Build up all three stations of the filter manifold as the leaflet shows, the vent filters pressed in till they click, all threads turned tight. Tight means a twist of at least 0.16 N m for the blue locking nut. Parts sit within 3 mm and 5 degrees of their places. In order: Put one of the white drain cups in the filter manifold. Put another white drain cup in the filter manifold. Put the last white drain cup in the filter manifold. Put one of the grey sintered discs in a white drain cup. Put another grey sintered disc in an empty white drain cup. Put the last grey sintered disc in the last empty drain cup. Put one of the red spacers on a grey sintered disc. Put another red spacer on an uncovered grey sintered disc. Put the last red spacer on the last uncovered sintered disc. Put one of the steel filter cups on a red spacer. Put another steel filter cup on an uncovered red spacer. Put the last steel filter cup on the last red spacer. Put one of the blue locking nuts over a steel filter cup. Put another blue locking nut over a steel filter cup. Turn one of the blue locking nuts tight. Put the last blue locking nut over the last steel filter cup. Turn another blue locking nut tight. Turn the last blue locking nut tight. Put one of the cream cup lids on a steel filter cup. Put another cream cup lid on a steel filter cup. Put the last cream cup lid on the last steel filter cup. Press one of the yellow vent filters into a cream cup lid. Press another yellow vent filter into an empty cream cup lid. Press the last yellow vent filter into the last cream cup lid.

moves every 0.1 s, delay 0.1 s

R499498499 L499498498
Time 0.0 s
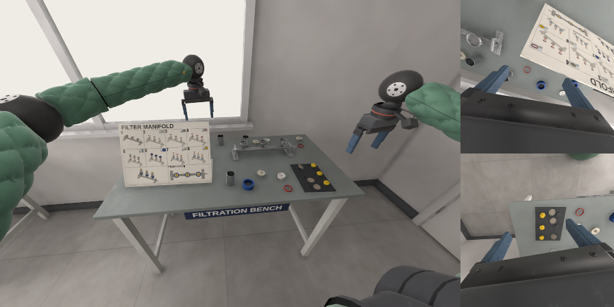C535 R624581372500600500404500473110e691567273 L464575430500600500404500473110e380536336

R499497498 L499497499
R499494498e500494504 L499495499e507499504
R500491499e500489504 L499491498e507495504
R500487499e500485504 L499487498e507491504
R499483498e499482504 L499483498e507488504
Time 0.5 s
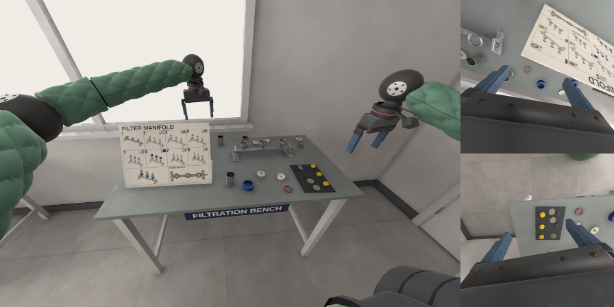C535 R624581372500600500404500473110e691567273 L464575430500600500404500473110e380536336

R499480498e499479504 L499480499e507485505
R499477498e500475504 L499477499e507482504
R499475499e499475505 L500475498e508481504
R499471499e499475507 L500471498e508479504
R499472499e499474506 L499473499e508479504
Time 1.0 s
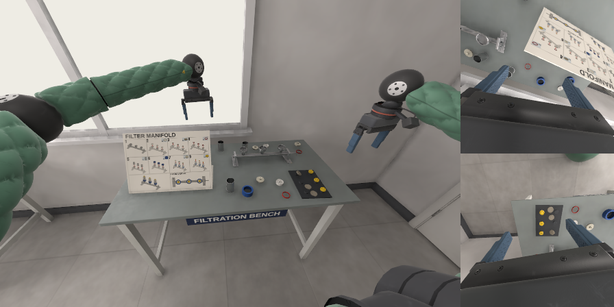C535 R624580371500600500404500473110e691568273 L464574430500600500404500473110e380537336

R499475498e500474505 L499476499e508480504
R499481498e500478504 L499481498e507484504
R499481499e499479504 L499480498e507485504
R499476499e499476505 L499476499e508482504
R499478499e499477505 L499478499e508483504
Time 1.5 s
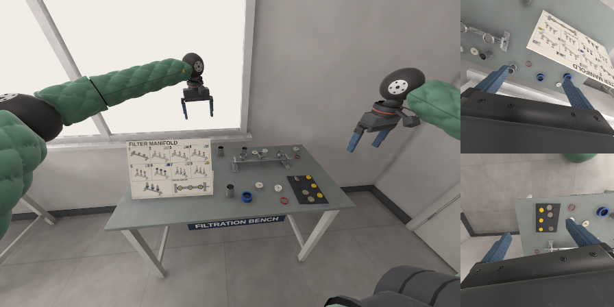C535 R624580371500600500404500473110e691568273 L464573430500600500404500473110e380537336

R499479498e499478505 L499479498e508484504
R500480498e499479504 L500481498e508485504
R499481498e499479504 L500481498e508485505
R499478499e499477505 L499479498e508483505
R499475499e499474505 L499475499e508480504
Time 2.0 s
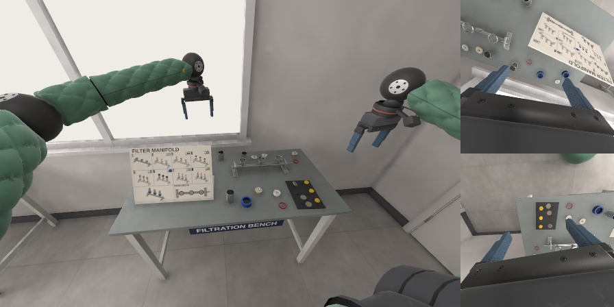C535 R624580371500600500404500473110e691567273 L464573430500600500404500473110e380536335

R499477498e500475504 L499478498e508481504
R499480498e500477504 L499480498e508484504
R499481498e499480505 L499480498e508486505
R499478499e499478506 L499478499e508484505
R499476499e499474505 L499477499e508481505
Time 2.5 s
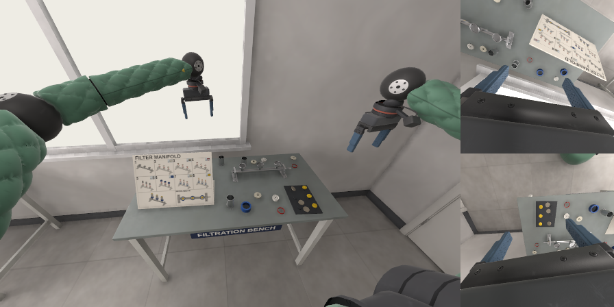C535 R624579371500600500404500473110e691568273 L464573430500600500404500473110e380537335

R499476498e500474505 L499477498e508481504
R499479498e499477505 L499479498e508484505
R499479498e499477505 L499479498e508483505
R499476498e499474505 L499477498e509480505
R499476498e499475505 L499476498e509481505
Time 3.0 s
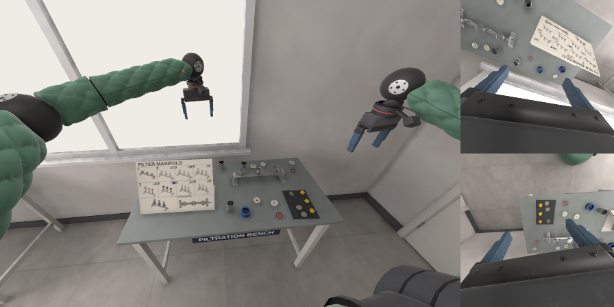C535 R624580371500600500404500473110e691568273 L464574430500600500404500473110e380537335

R499478498e499475505 L499478498e509482505
R499477499e499474505 L499477498e509481505
R499476499e499474506 L499476498e509481505
R499475498e499474506 L499476498e509481505
R499477498e499475505 L499477498e509481505
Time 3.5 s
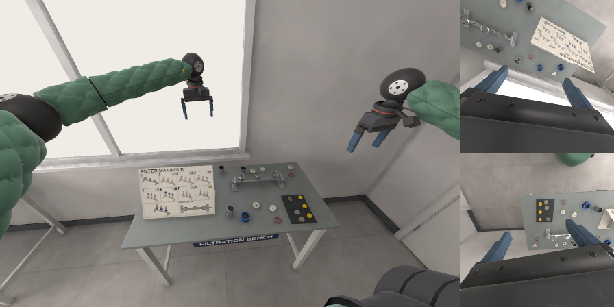C535 R624580371500600500404500473110e691568272 L464574430500600500404500473110e380537335

R499477498e499475505 L499477498e509481505
R499477498e500473505 L499477499e509481505
R499480498e500475504 L499481498e509483505
R499484498e499478504 L500485498e509486505
R499487498e499482505 L499487498e509490505
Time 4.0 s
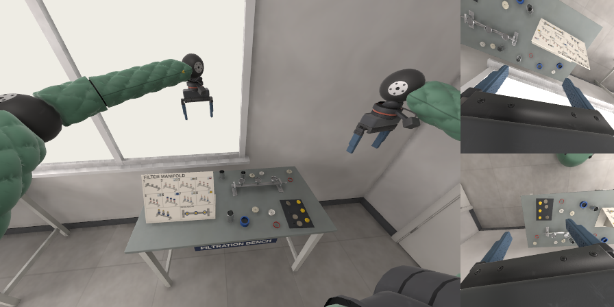C535 R624581371500600500404500473110e691567272 L464575430500600500404500473110e380536335

R499491498e499488506 L499491498e509496505
R499494498e499494507
R499496499
hold
hold
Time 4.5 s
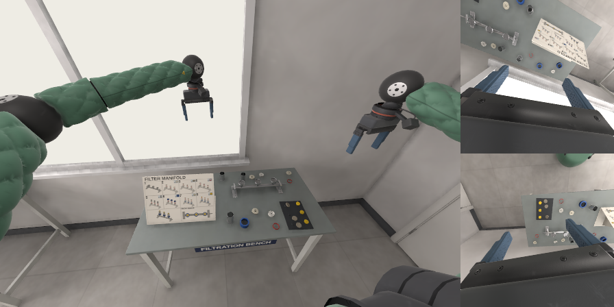C535 R624581371500600500404500473110e691567272 L464575430500600500404500473110e380536335

hold
B501500499
B503500496
B507500490
B512501485
B517501480
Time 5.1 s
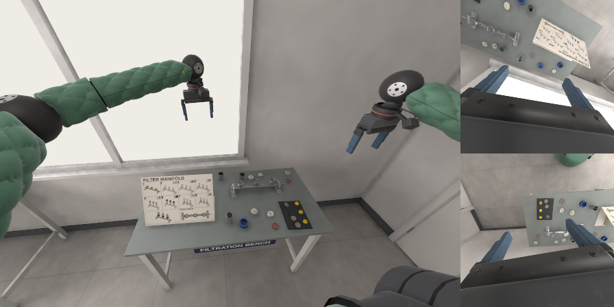C535 R624581371500600500404500473110e691567273 L464575430500600500404500473110e380536336

B520501474
B524501469
B527501466
B530501463
B531501460
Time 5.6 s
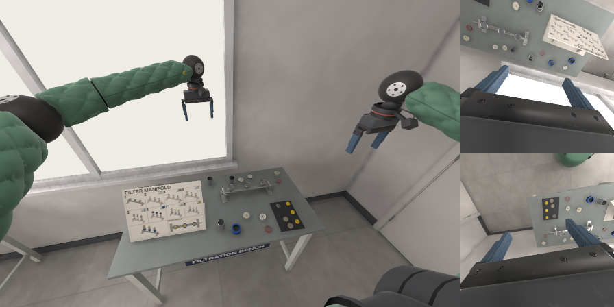C535 R624581371500600500404500473110e691567272 L464575430500600500404500473110e380536335

B532501459
B533500458
B533500457
B532501459
B531501461
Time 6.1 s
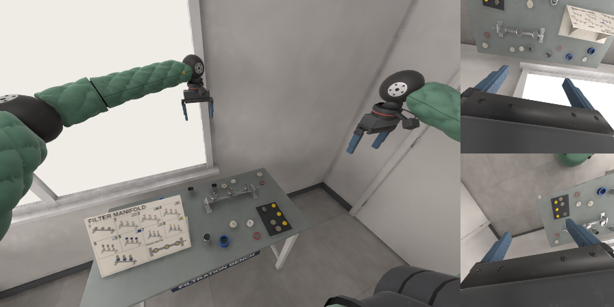C535 R624581371500600500404500473110e692567270 L464575430500600500404500473110e381536338

B529501463
B527501466
B524501469
B520501474
B517501478
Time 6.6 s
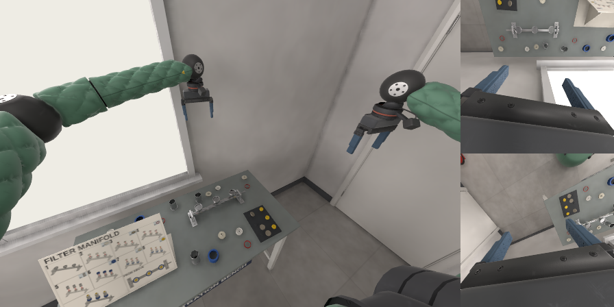C535 R624581370500600500404500473110e691567271 L464575429500600500404500473110e379536334

B512500485
B508500490
hold
hold
hold
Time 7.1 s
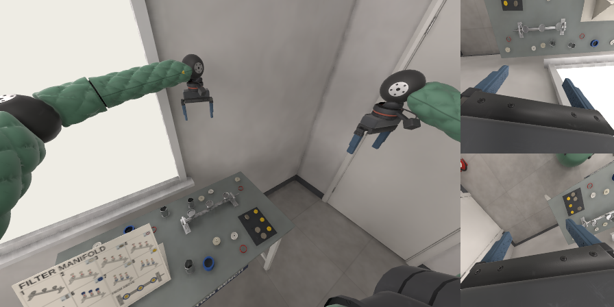C535 R624581370500600500404500473110e691567270 L464575429500600500404500473110e379536334

hold
hold
hold
L499499499
L496500497
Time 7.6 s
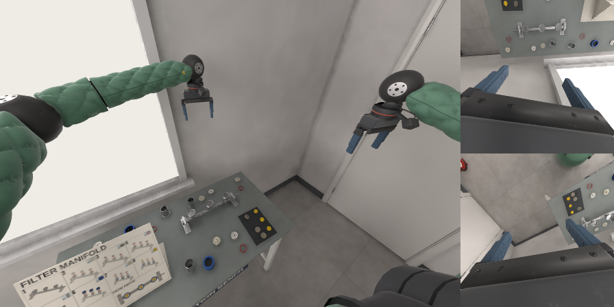C535 R624581371500600500404500473110e691567272 L464575430500600500404500473110e380536335

L492501495
L488504494501500501500
L484507493502500502500e497502499
L480510492e493500496
L475513490501499502500e489502494
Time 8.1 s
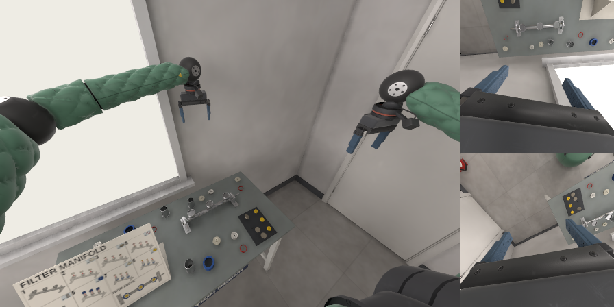C535 R624581371500600500404500473110e691567271 L460578428498600501404499473110e375537333

L472516489502499502500e485506492
L469518486502500502500e482504489
L465521483501500502500e479504486
L464522479501499502500e478505485
L463525476501499502500e476506483
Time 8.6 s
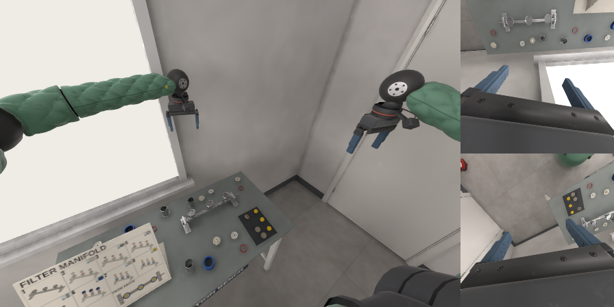C535 R624581371500600500404500473110e691567272 L444587422494600504404496472110e362537324

L462528473501500502500e475505480
L461529470501500502500e474507478
L461530466500500502500e473507475
L462531463e473506473
L464531460e473507471
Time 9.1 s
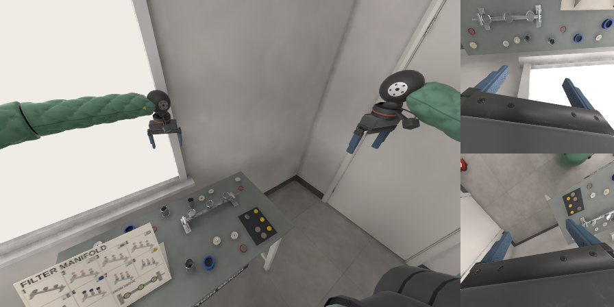C535 R625581371500600500404500473110e692567272 L424604407490599506404492472110e345539309

L467531457e475508471
L469532454499501500500e475506468
L473529455498501499500e478507470
L476528453498500498500e479508469
L479526453498500498500e481507470
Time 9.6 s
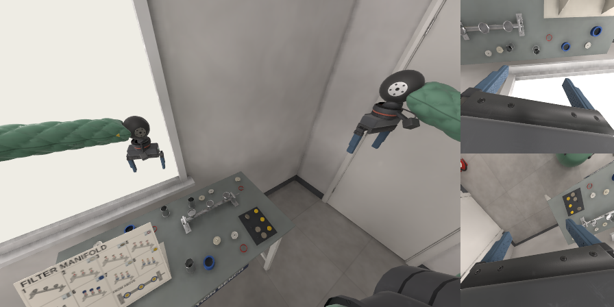C535 R625581371500600500404500473110e692567272 L406623382491600504404493473110e326542285

L483524454498500498500e483507471
L487521456499500497500e486507473
L489520458499500497500e487506473
L492515462499500497500e489506476
L494513466498500498500e492505482
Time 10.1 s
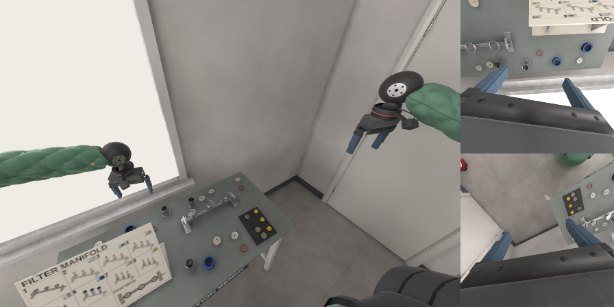C535 R625581372500600500404500473110e692567273 L399635361495600502404496473110e318544270

L496511471498500498500e494503486
L497509476499500498500e494504486
L498507480499500498500e496504490
L499503486
L499501492
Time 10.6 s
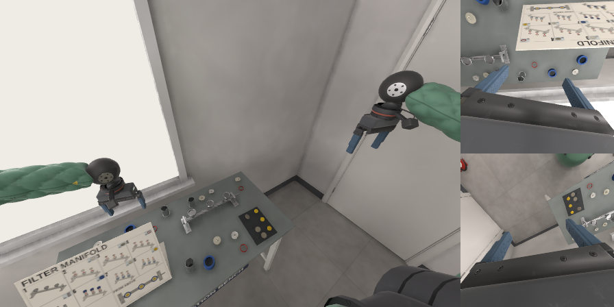C535 R625581372500600500404500473110e692567273 L397641346499600500404499473110e314547259

hold
hold
R499498498
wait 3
L499498497
hold
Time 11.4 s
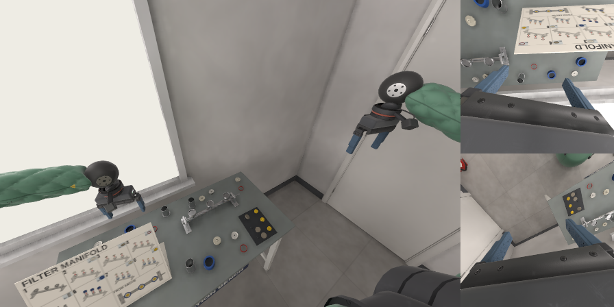C535 R625581372500600500404500473110e692567273 L397642345499600500404499473110e313547258

L499498498
hold
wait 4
R499499498
R499500498
R498500499
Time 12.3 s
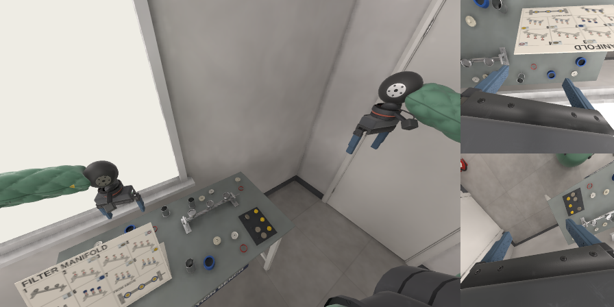C535 R625582372500600500404500473110e692567273 L397641345499600500404499473110e313547258

R498500499
R498501499500501501500
R498502499e499503506
R498502499
R498503499
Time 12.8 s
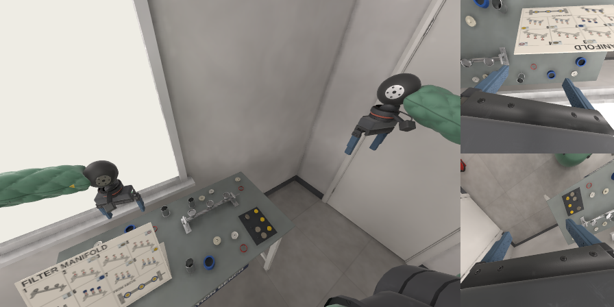C535 R624583372499600500403499474110e692568273 L397641345500600500404499473110e313547258

R497503499500501501500
R497504499e498501507
R497504499500501501500e498503507
R496505499500501501500e498501507
R496506500500501501500e499500506
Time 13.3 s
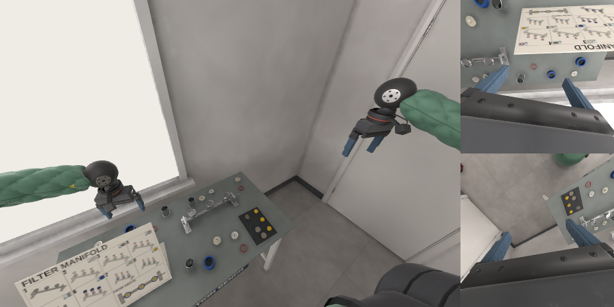C535 R623587373497600499403497476110e692571273 L397642345499600500404499473110e313547258

R496506500500501501500e498501508
R495506500500501501500e498502508
R495507499500501501500e498502507
R495507499500501501500e498502507
R494508500500501501500e498501508
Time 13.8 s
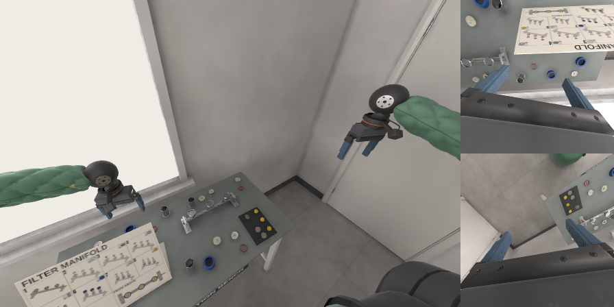C535 R621591374496600499403495477110e691574274 L397641345499600500404499473110e313547258

R493508500500501502500e498500508
R493509500499501502500e498503508
R493509501e498503509
R492509501500501501500e498501509
R491510501500502502500e498502508
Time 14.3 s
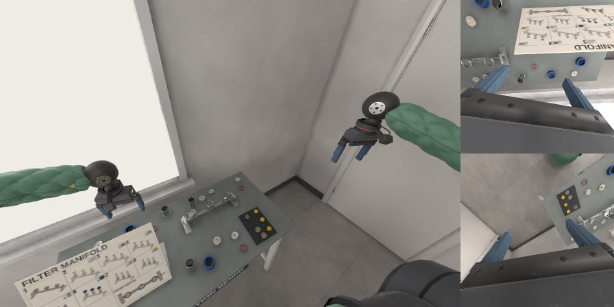C535 R618596375493600498402493479110e690578276 L397641345499600500404499473110e313547258

R490509501e498502509
R489509501500501502500e497503510
R489510501e498502509
R489510501500501502500e498500509
R488511501499501502500e498501510
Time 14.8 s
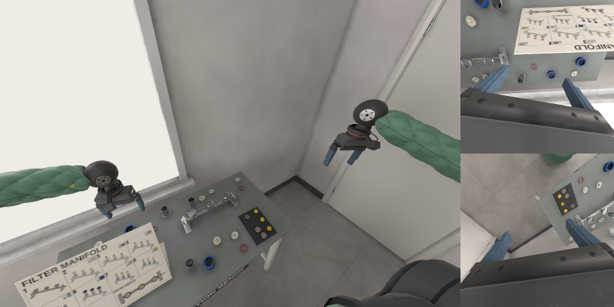C535 R613603376490599498402490481110e689582278 L397641345499600500404499473110e313547258

R487511501499500502500e497502512
R486510501500500502500e497502511
R485510501500501502500e497502511
R485510502e497499513
R485510502500500501500e496499515 L499499498
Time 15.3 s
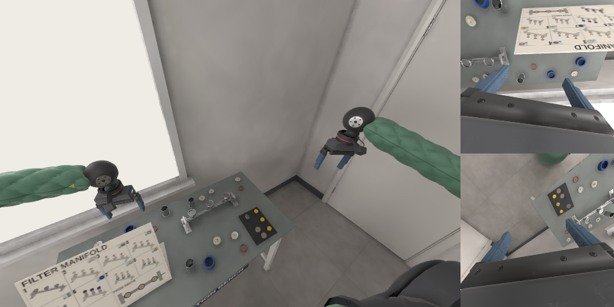C535 R605610378486599497402486483110e687588283 L397641345499600500404499473110e313547258

R484510501499500502500e496500514
R483510501e496499515
R482510501500500502500e496500514
R481510501500500502500e496501514
R481509501e495498517
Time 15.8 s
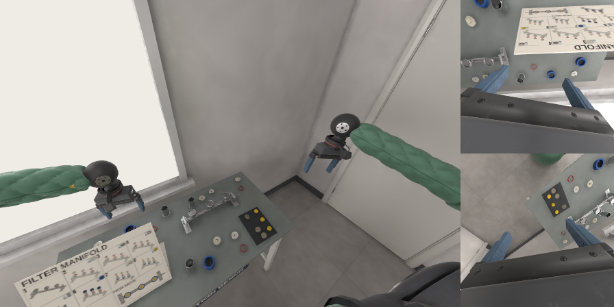C535 R596617380483598495403483483110e684592288 L397641344499600500404499473110e314547258

R481509501500499501500e495499517
R481509501500499502500e494502516
R481508500
R480507500500500501500e492505518
R480507500e491506519
